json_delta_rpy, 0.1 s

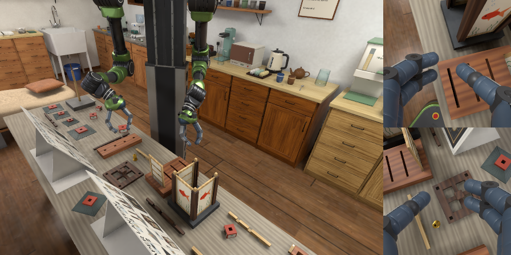R 421 -71 250, 49 37 -79, 61 -79 0, 40, tips 0 -29 146, 12 28 147, -12 28 147. L 374 249 191, 52 34 -79, 55 -84 0, 21, tips 0 19 146, 12 -18 147, -12 -19 147. Base. Camera 1188 362 795, -83 -12 -54, -17 98 4

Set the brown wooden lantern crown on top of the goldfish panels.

{"base": {"forward": 0.7, "left": -8.7, "turn_left": 0.4}}
